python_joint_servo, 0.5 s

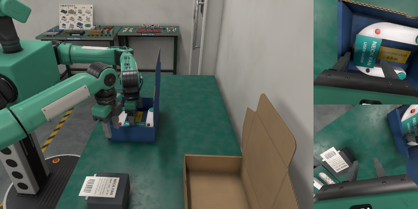R joints 108 55 -92 106 -77 97 -112, 557 -289 194, 3 3 -100, 28 96 3, 41. L joints 86 9 -83 85 85 -96 78, 581 -63 73, 0 0 -100, -3 100 0, 83. Torso joints 509. Base. Camera 782 -897 687, -9 84 -53, 99 10 -1
right.servo_j([1.881, 0.962, -1.614, 1.848, -1.347, 1.685, -1.963])
right.gripper.move(0.041)
left.servo_j([1.505, 0.152, -1.447, 1.487, 1.492, -1.678, 1.358])
left.gripper.move(0.083)
torso.move(0.509)
base.move(0.000, 0.000, 0.000)

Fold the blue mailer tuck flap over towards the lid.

right.servo_j([1.918, 0.881, -1.610, 1.739, -1.345, 1.672, -1.651])
right.gripper.move(0.053)
left.servo_j([1.593, 0.258, -1.342, 1.613, 1.533, -1.642, 1.591])
left.gripper.move(0.086)
torso.move(0.506)
